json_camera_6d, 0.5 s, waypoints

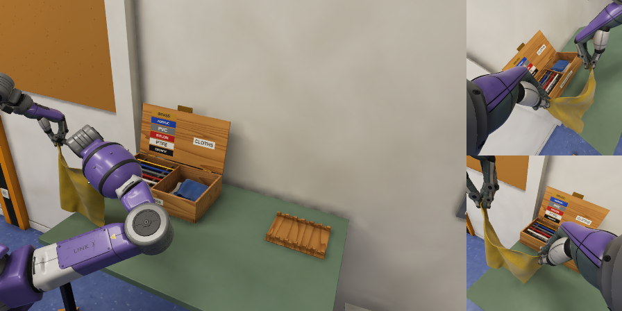R -416 53 1009, -34 74 58, 28 -51 81, 0, tips 14 39 126, 22 51 126, 4 49 126, -13 47 122. L -565 -44 1045, 0 87 50, -80 30 -52, 0, tips 14 -42 126, 21 -52 126, 3 -49 126, -13 -48 122. Base. Camera 787, 6 -89 -46
{"right": {"position": [-0.416, 0.053, 1.009], "rotation": [-0.898, -0.438, 0.041, 0.284, -0.506, 0.814], "gripper": 0.000, "thumb": [0.014, 0.039, 0.126], "index": [0.022, 0.051, 0.126], "middle": [0.004, 0.049, 0.126], "ring": [-0.013, 0.047, 0.122]}, "left": {"position": [-0.565, -0.044, 1.045], "rotation": [0.605, 0.393, -0.692, -0.796, 0.302, -0.525], "gripper": 0.000, "thumb": [0.014, -0.042, 0.126], "index": [0.021, -0.052, 0.126], "middle": [0.003, -0.049, 0.126], "ring": [-0.013, -0.048, 0.122]}, "base": [0.000, 0.000, 0.000]}

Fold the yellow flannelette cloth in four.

{"right": {"position": [-0.417, 0.044, 1.003], "rotation": [-0.922, -0.372, 0.107, 0.296, -0.497, 0.816], "gripper": 0.000, "thumb": [0.016, 0.057, 0.120], "index": [0.020, 0.041, 0.122], "middle": [0.004, 0.043, 0.124], "ring": [-0.013, 0.047, 0.122]}, "left": {"position": [-0.575, -0.039, 1.049], "rotation": [0.698, 0.367, -0.615, -0.716, 0.349, -0.605], "gripper": 0.000, "thumb": [0.017, -0.059, 0.120], "index": [0.020, -0.041, 0.121], "middle": [0.004, -0.044, 0.123], "ring": [-0.013, -0.048, 0.122]}, "base": [0.000, 0.000, 0.000]}
